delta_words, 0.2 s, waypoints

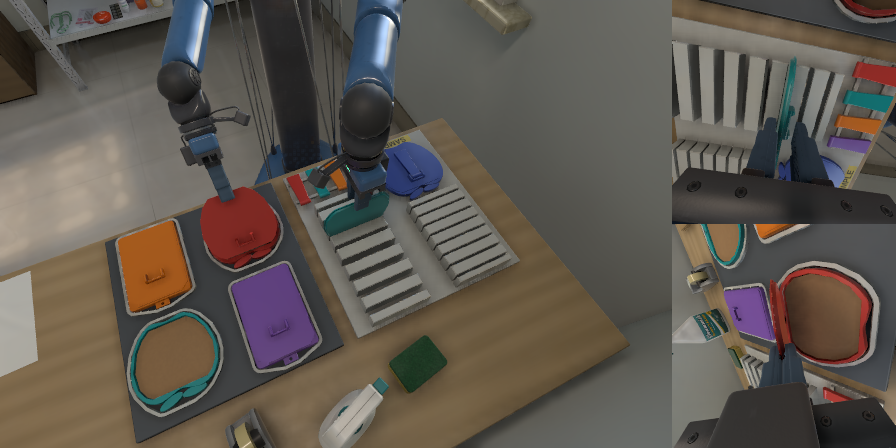R -229 613 414, 29 72 -63, -30 69 65, 5. L 41 588 388, 0 100 0, -41 0 91, 20. Base. Camera 741, 0 87 49, 100 0 0

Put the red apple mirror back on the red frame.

R right 1 down 6 tipaway 0 close 5 L right 1 down 9 tipaway 0 B500500500
